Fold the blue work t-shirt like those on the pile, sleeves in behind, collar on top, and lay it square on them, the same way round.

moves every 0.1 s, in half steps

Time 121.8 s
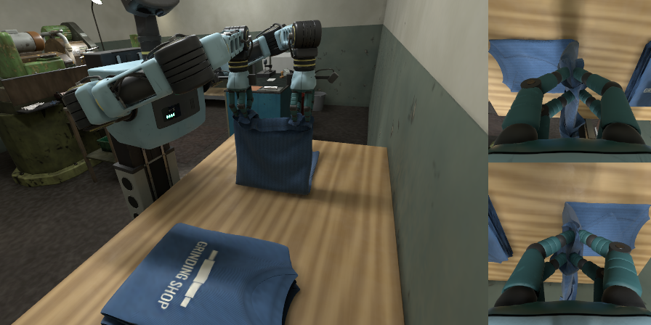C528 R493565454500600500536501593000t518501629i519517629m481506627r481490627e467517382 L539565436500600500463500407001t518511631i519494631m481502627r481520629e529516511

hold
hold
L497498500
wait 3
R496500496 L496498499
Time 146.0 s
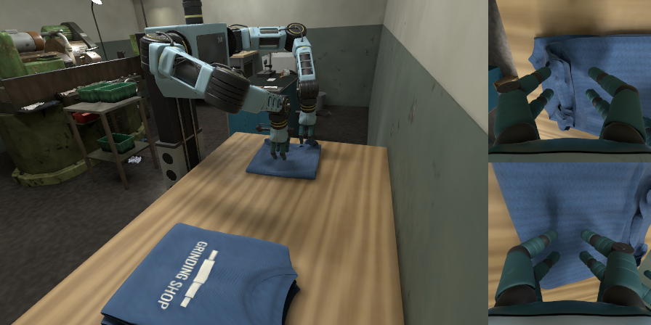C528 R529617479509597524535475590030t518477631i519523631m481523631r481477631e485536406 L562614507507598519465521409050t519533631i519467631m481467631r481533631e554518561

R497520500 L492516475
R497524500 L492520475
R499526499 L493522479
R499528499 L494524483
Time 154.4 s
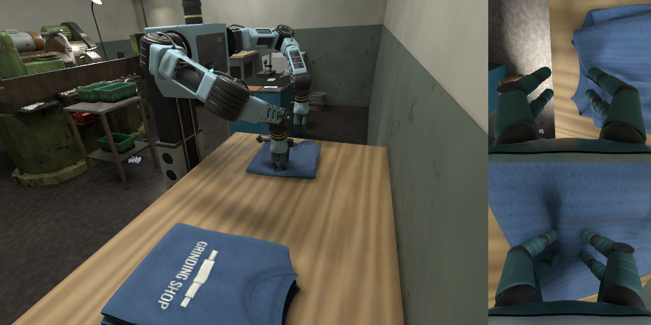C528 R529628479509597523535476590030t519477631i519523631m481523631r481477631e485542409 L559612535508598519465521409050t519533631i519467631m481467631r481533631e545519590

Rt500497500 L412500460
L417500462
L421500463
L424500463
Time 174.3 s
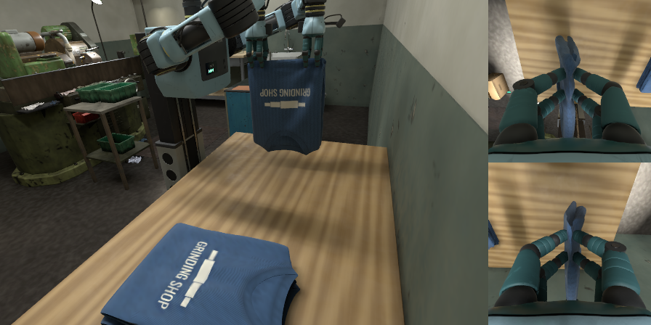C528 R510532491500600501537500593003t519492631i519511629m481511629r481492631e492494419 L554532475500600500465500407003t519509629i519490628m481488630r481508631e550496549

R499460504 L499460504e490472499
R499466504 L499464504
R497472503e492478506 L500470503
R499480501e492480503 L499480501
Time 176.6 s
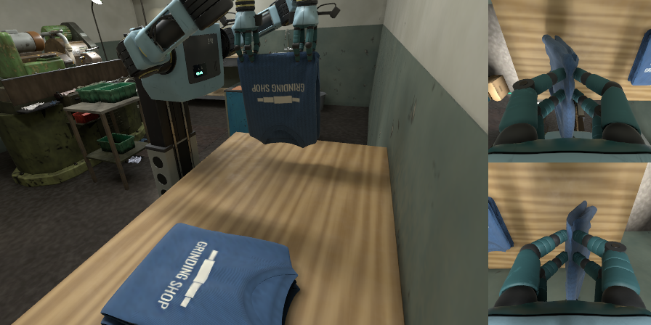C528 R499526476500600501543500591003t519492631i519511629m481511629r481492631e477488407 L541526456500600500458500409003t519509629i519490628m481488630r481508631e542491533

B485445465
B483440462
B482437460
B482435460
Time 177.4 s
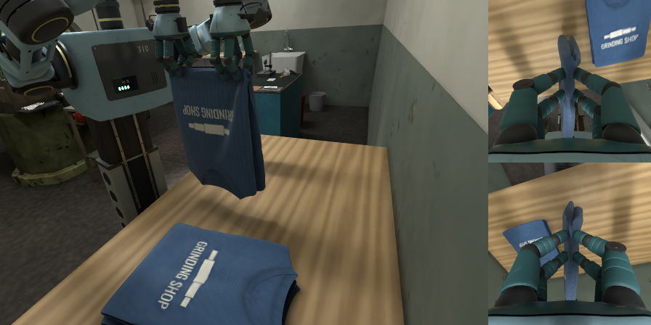C528 R451526426500600501562499579002t518492630i519511629m481511629r481492631e416488365 L488526398500600501439501421003t519509629i519490628m481488630r481508631e507491473

B488455472
B491464477
B493473483
B495483489
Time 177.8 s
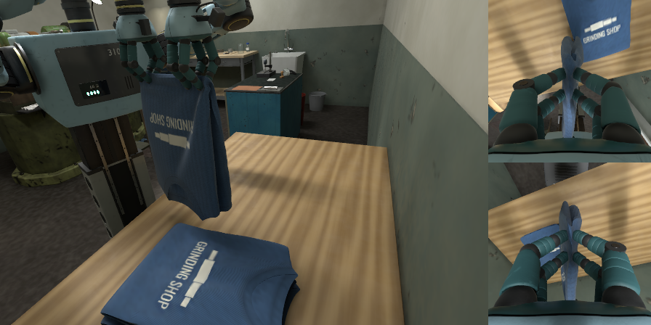C528 R436526414500600501566499575002t518492630i519511629m481511629r481492631e395488355 L471526384501600500434501424003t519509629i519490628m481488630r481508631e493491456

hold
hold
hold
hold
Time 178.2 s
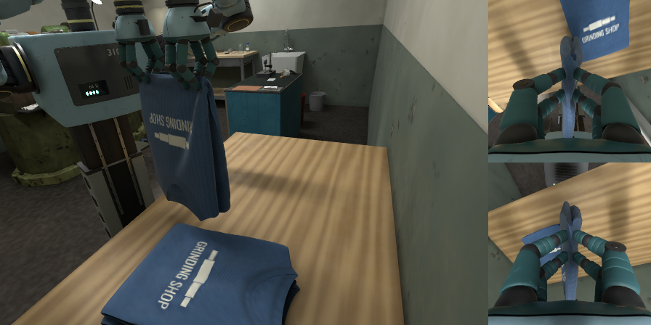C528 R436526415500600500567500575002t518492630i519511629m481511629r481492631e393488354 L472526384500600500434500425003t519509629i519490628m481488630r481508631e492491454

L494498500
hold
hold
hold
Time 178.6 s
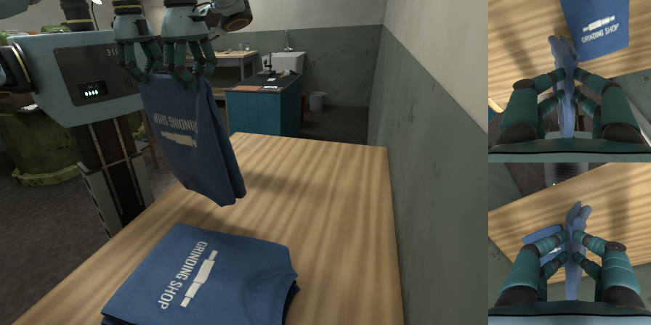C528 R435526414500600501567499575002t518492630i519511629m481511629r481492631e392488354 L471526384500600500434500425003t519509629i519490628m481488630r481508631e492491454

hold
hold
hold
hold
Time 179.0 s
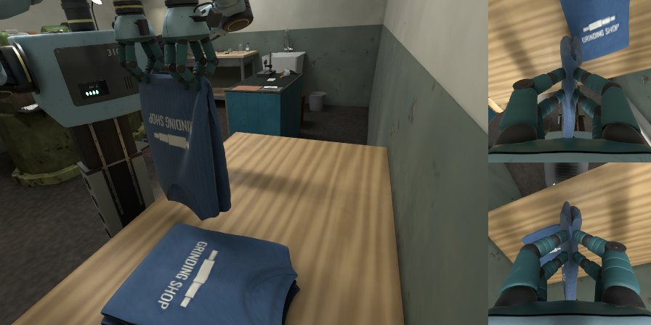C528 R436526415500600501567500575002t518492630i519511629m481511629r481492631e393488354 L471526384500600500434500425003t519509629i519490628m481488630r481508631e492491454

hold
hold
hold
hold
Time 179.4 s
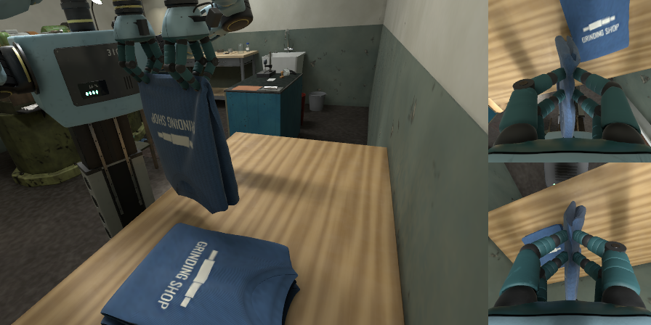C528 R436526415500600501567500575002t518492630i519511629m481511629r481492631e393488354 L471526384500600500434500425003t519509629i519490628m481488630r481508631e492491454

hold
hold
hold
hold
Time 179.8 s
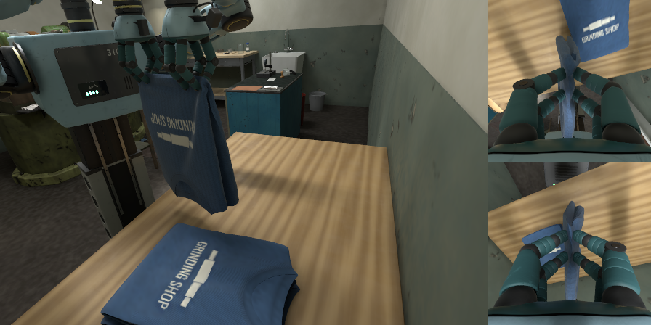C528 R436526415500600501567500575002t518492630i519511629m481511629r481492631e393488354 L471526384500600500434500425003t519509629i519490628m481488630r481508631e492491455

hold
hold
hold
hold
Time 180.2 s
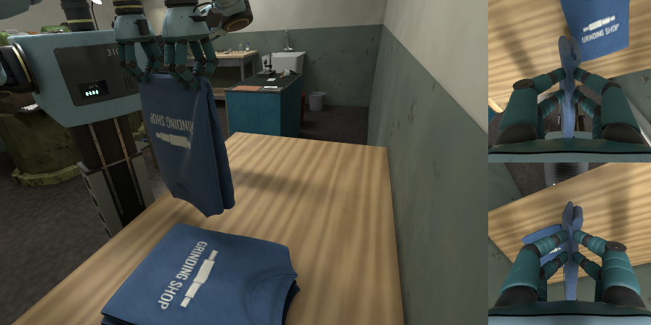C528 R436526415500600501567500575002t518492630i519511629m481511629r481492631e393488354 L471526384500600500434500425003t519509629i519490628m481488630r481508631e492491454

hold
hold
hold
hold
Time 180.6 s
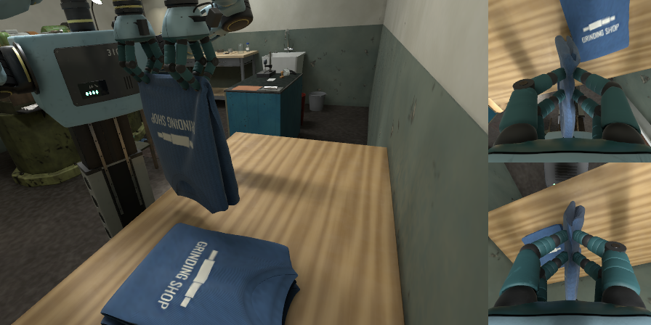C528 R436526415500600501567500575002t518492630i519511629m481511629r481492631e393488354 L471526384500600500434500425003t519509629i519490628m481488630r481508631e492491455

hold
hold
hold
hold
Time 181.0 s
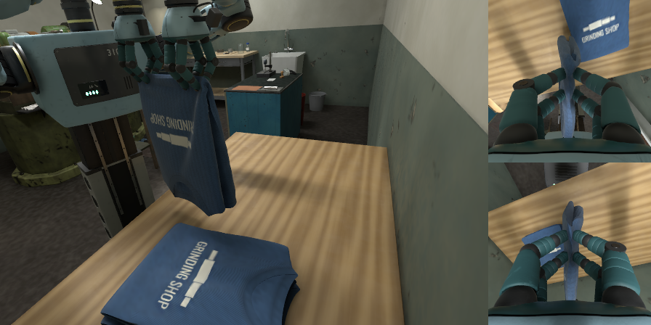C528 R436526415500600501567500575002t518492630i519511629m481511629r481492631e393488354 L471526384500600500434500425003t519509629i519490628m481488630r481508631e492491455

hold
R499500496500496500500 L503500500500496500500
R501500487499490501500 L508500497500492500500
R503498480499486501500 L514500494499490501500
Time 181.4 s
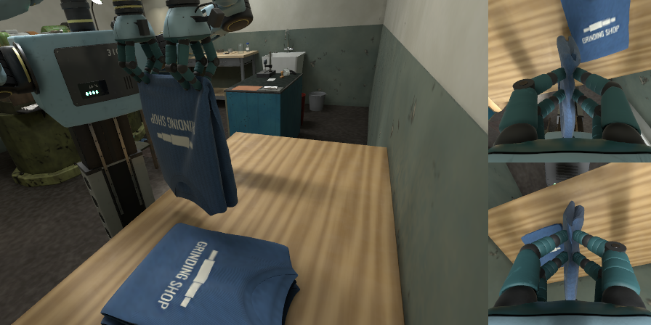C528 R436526413500600500564500577002t518492630i519511629m481511629r481492631e392489354 L472526384500600500436500423003t519509629i519490628m481488630r481508631e492491454

R506498475497486500500e487494493 L518500490499488501500
R506500472497484500500e482486493 L521498490497486500500
R507500467496484501500e482488493 L524498490497484500500
R509500463497482503500 L527498490496482501500
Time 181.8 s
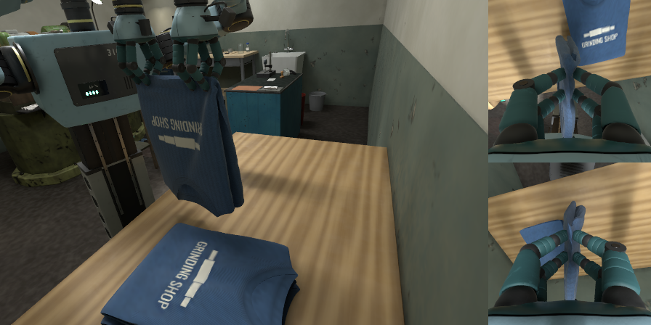C528 R437526409499600499557501582002t518492630i519511629m481511629r481492631e390487353 L476526382499600499442499418003t519509629i519490628m481488630r481508631e492492454

R511498460497480503500 L528500489496480501500
R513500456494478503500e487498490 L533500487496476501500
R514500452494476503500e483488494 L534500486494476503500
R514500449492474503500e483486494 L534500486494474503500
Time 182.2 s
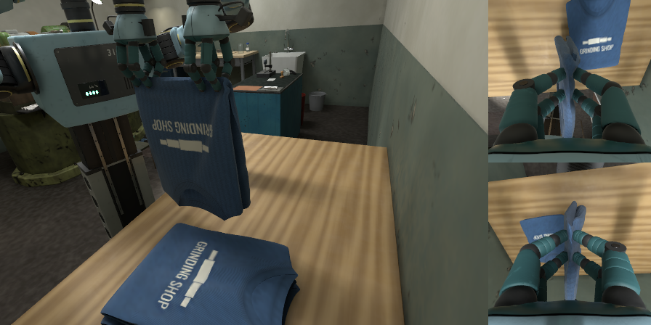C528 R440526401498600497546504588002t519492630i519511629m481511629r481492631e388487351 L481526379498600496453496412003t519509629i519490628m481488630r481508631e492492454

R516500448492474503500e486488497 L535500487492474503500
R517498443492472503500e484486499 L537498486492472503500
R520500441492470503500e487488499 L538498485489470503500
R523500438489470503500e489486500 L538498485489470503500
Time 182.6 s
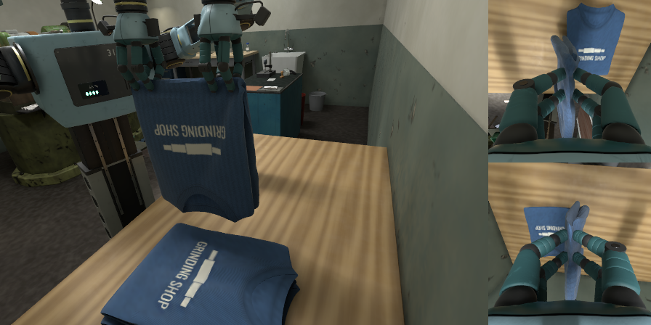C528 R443526392497600492532509594002t519492630i519511629m481511629r481492631e386485351 L488526377497600491468491406003t519509629i519490628m481488630r481509631e493493455

R524500436487468501500e492484503 L538500485487468501500
R526500435486468503500e494490503 L538500485487468501500
R527498431484466501500e497498500 L538500487486466503500
R528500429484466501500e501504499 L537500486484466501500
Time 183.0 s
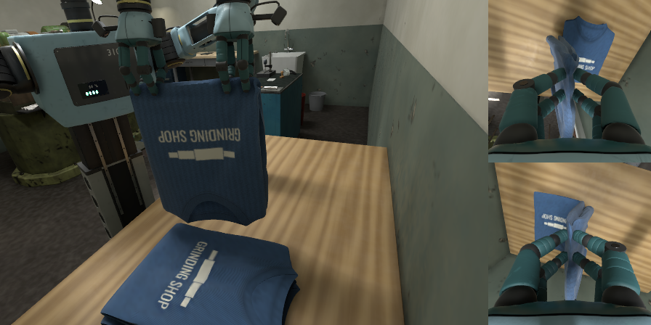C528 R448527381497599485514516598002t519492630i519511629m481510629r481492631e384483351 L494526374498599484485484402003t518509629i519490628m481488630r481509631e493494456

R531500427483466500500e503506497 L537500486484464501500
R534500427483464500500e503508497 L535500485483464500500
R534500427482464499500e503508497 L535500485483464500500
R537500427480464497500e503508497 L535500485482464499500
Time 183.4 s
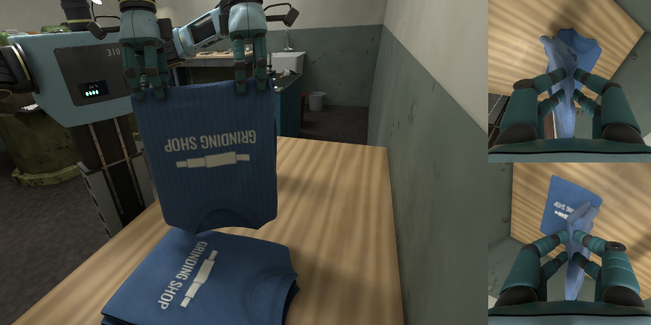C528 R454527368501597476495524597002t519493630i519511629m481510629r481492631e384485350 L501527371501597475505475403003t518509629i519490628m481488629r481509631e495495458

R538500425479464496500e501508496 L533500485480464497500
R541500425479462496500e501508496 L531500483479462496500
R541500425477462494500 L528500483479462496500
R544500425477462494500 L527500482480462494500
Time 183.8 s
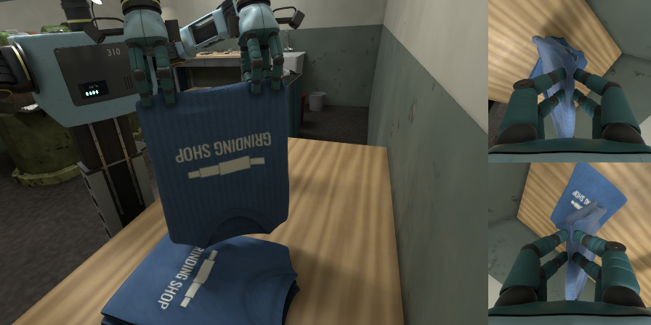C528 R461527356508594467476534591001t519493630i519511629m481510629r481492631e385486349 L506527368509593466524464410003t518509629i519490628m481489629r481509631e496495461

R544500425477462491500 L524500482479464493500
R544502425477462491500 L524500482479464493500
R545502427477464489500 L521500482479464490500
R547500428479464487500 L520500480479464490500
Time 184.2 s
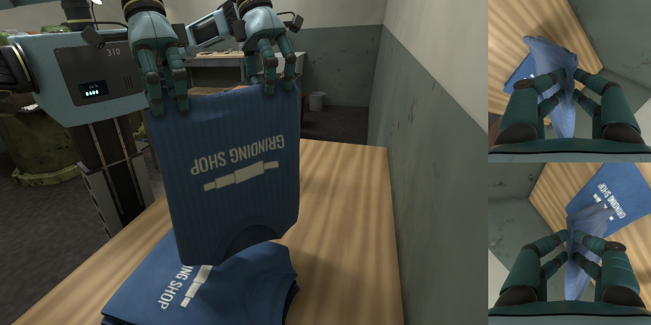C528 R469527343520589459460546580001t519493630i519511629m481510629r481492631e384488348 L511527364521589459539454421003t518509629i519490628m481489629r481509631e497496462

R548500429479464487500 L517498480480464489500
R547500431480464486500 L517500480480464489500
R548500432479464484500 L516500479480466486500
R548500435480466483500 L514500477480466486500
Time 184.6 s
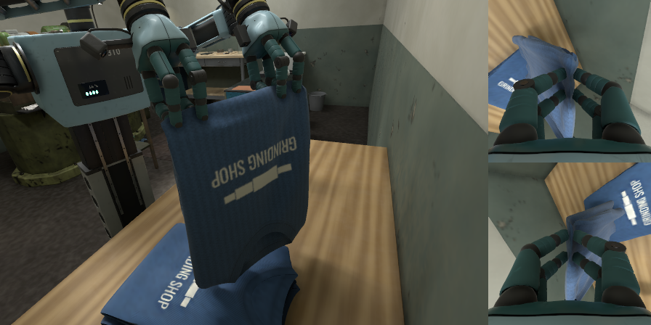C528 R478528332534583455449556565001t519493630i519511629m481510629r481492631e383491346 L515528361535582455550443435003t518509629i519490628m481489629r481509631e496495462

R548500438480466483500 L513500479482468484500
R547500439483468483500 L510500479483468486500
R545500444484468482500 L509500477484468484500
R545500446484470482500 L509500477484470484500
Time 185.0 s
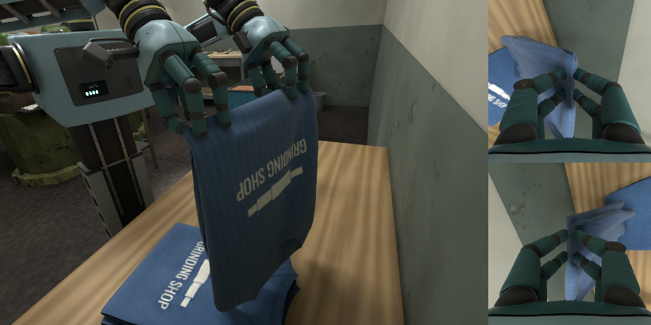C528 R485528323547576455444564552001t519493630i519511629m481510628r481492631e383495344 L517528357548576455555435448003t518509629i519490628m481489629r481509631e495495458

R544500448484470482500 L509500477486470483500
R543500452486472480500 L507500479486472483500
R541500453487472482500 L506500480487474484500
R540500458490474482500 L504500482490476484500
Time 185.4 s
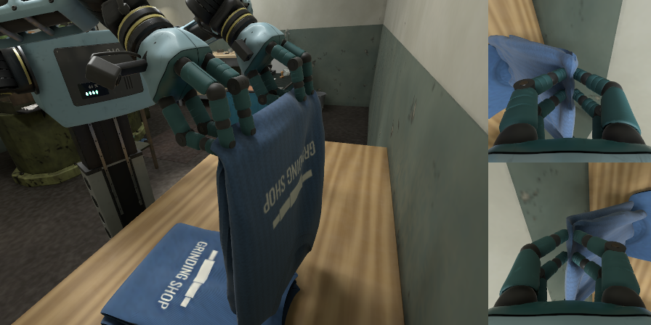C528 R493528314561568459443574537001t519493630i519511629m481510628r481492631e383500343 L519528353562567459556425463003t518509629i519490628m481489629r481509631e492494453

R538500462490476482500 L504500482490476484500
R535500465492478483500 L504500482492478486500
R533498468492480483500 L503500483492480486500m500528484
R530498473493482484500 L501500484493482487500
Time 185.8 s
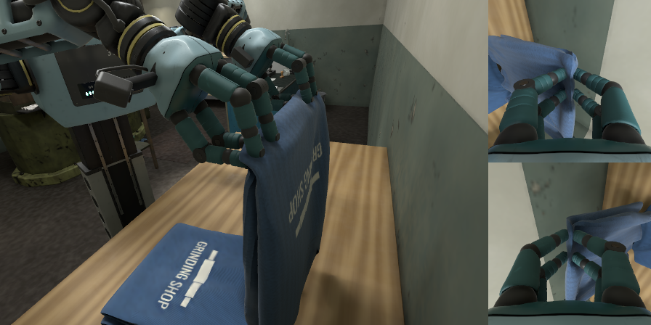C528 R499528307571561465445579527001t519493630i519511629m481510628r481492631e385504342 L520528350572560464553420473003t518509629i519491628m481489629r481509631e489495447

R527500476494484486500 L501500487493484487500
R524498482496486487500 L500500489494486489500
R518500484496488490500 L500498492496488490500
R510498490 L500498494r500468479
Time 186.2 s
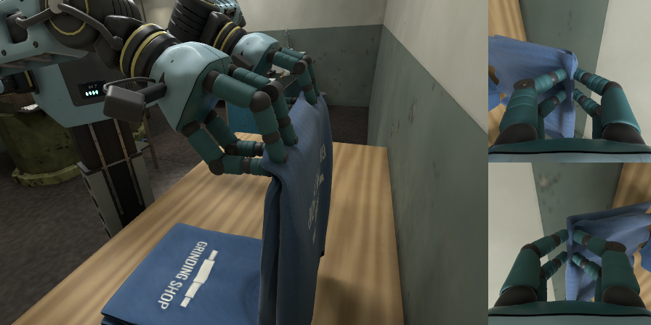C528 R504528304577556469448583521001t519493630i519511629m481510628r481492631e388507344 L521528348578555469551416479003t518509629i519491628m481489629r481509631e485496442

hold
L499498501499498499500
R499498504
R499498504499500499500
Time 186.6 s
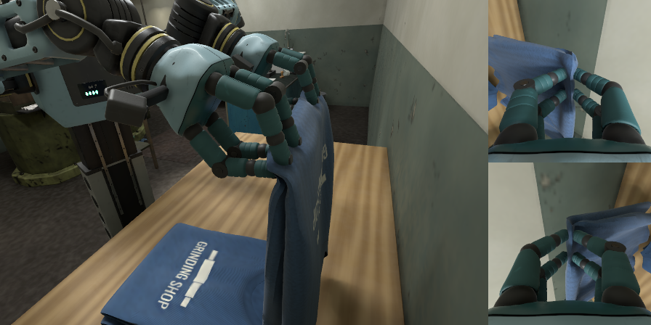C528 R504528303578555470449584520001t519493630i519511629m481510628r481492631e388508344 L521528347579554469550416480003t518509629i519491628m481489629r481509631e484496441

hold
hold
hold
L499498504
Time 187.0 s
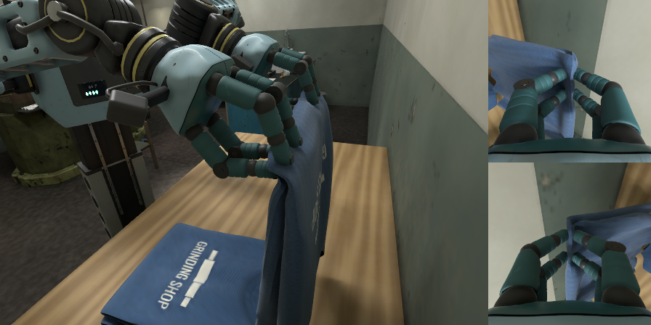C528 R504528303578554470449584520001t519493630i519511629m481510628r481492631e388508344 L521528347579554469550416480003t518509629i519491628m481489629r481509631e484496441

R496496507
L500498506
hold
hold
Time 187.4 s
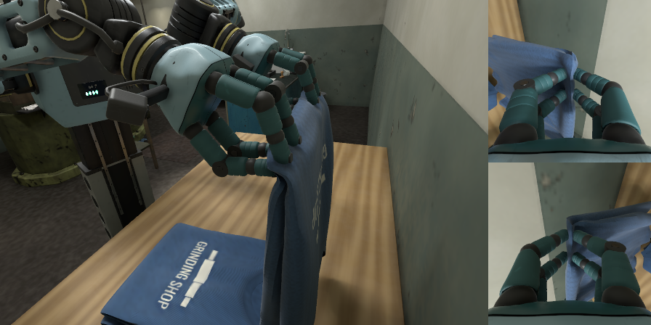C528 R504528304578554470449584520001t519493630i519511629m481510628r481492631e388508344 L521528347579554469550416480003t518509629i519491628m481489629r481509631e485496441

hold
hold
hold
hold
hold
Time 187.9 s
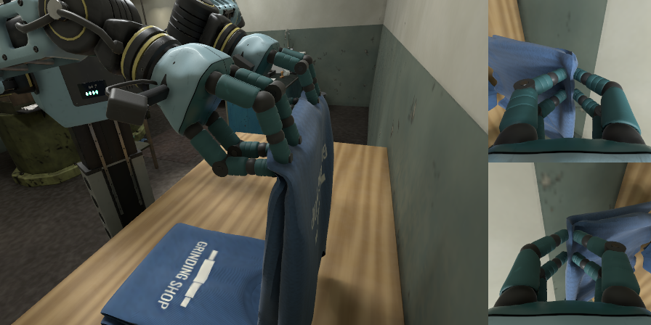C528 R504528304578554470449584520001t519493630i519511629m481510628r481492631e388508344 L521528347579554469550416480003t518509629i519491628m481489629r481509631e485496441

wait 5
R501502501499500499500 L501502501499498499500
R506506500499500496500 L507506499497498497500
R511512497497500494500 L514512497497498494500
R514514497496500493500 L516514496497500494500
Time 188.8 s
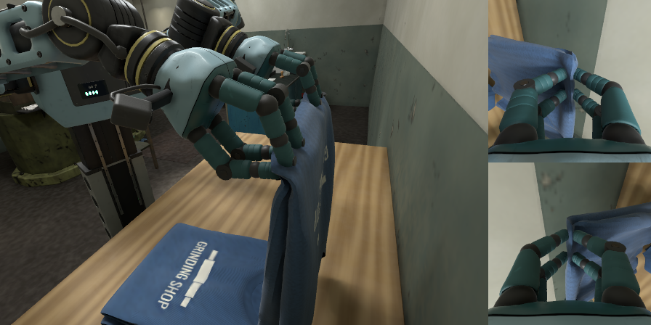C528 R505529303579553469450585519001t519493630i519511629m481510628r481492631e389509344 L522529347579553470549415481003t518509629i519491628m481489629r481509631e484497441

R516518496497500492500 L518518496496500493500
R516520499497500492500 L516520496496500493500
R514524497496500490500 L514524497496500490500
R510526499496500490500e511516506 L508526497496500490500
